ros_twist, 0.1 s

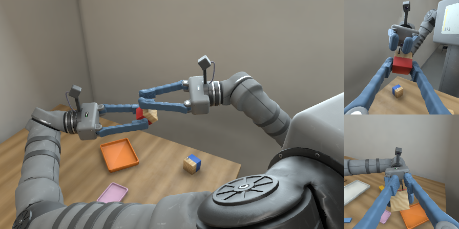R 514 120 279, 53 84 -11, 84 -50 21, 11. L 515 128 226, -45 -89 5, -89 44 -15, 38. Camera -35 401 672, 68 -45 -58, -54 -84 3

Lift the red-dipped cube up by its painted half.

right_twist: {linear: {x: 0.000, y: 0.000, z: 0.000}, angular: {x: 0.00, y: 0.00, z: 0.00}}
right_gripper: {position: 0.022}
left_twist: {linear: {x: 0.000, y: 0.000, z: 0.000}, angular: {x: 0.00, y: 0.00, z: 0.00}}
left_gripper: {position: 0.000}
